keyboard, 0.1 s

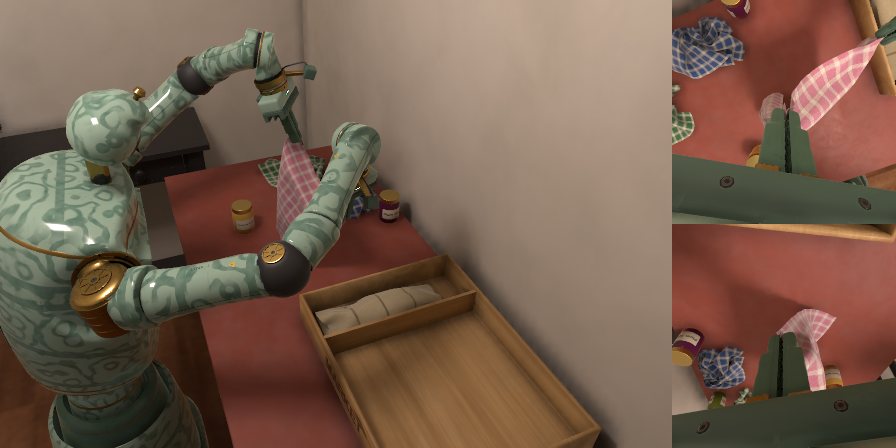R 11 699 970, -11 96 26, -77 8 -63, 2. L -96 587 1117, 31 95 3, -23 10 -97, 2. Base. Camera 906, 0 60 80, 100 1 0

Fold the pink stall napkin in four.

R> d4 r9 s1 k2 e3 l3 L> d5 f1 w5 k1 q3
